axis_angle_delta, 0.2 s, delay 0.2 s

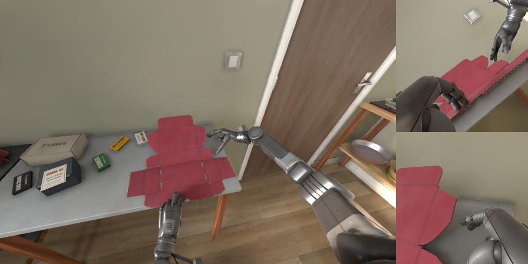R 623 -242 852, 2 74 -67, 99 9 13, 96, tips 15 -11 123, 24 104 125, 6 105 125, -10 40 66, -21 39 60. L 380 -15 789, 76 -19 -62, -58 21 -79, 43, tips 15 -19 124, 24 -76 126, 7 -78 126, -10 -40 66, -21 -39 60. Base. Head -14 37. Camera 96 -22 1390, 75 -19 -63, -24 -97 1

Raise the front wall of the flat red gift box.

right position: 0.3 1.5 0.4; thumb: -0.1 0.0 -0.1; index: 0.0 -0.1 0.0; middle: 0.0 0.0 0.0; ring: 0.0 0.0 0.0; little: 0.1 -0.1 0.0
left position: -0.3 0.1 -1.1; rotation: 0.45 0.89 -0.12 2.0; gripper: 2.6; thumb: 0.0 0.0 0.0; index: -0.2 1.6 -0.3; middle: -0.1 2.0 -0.6; ring: 0.0 0.0 0.0; little: 0.0 0.0 0.0
base: 0.0 0.0 0.0
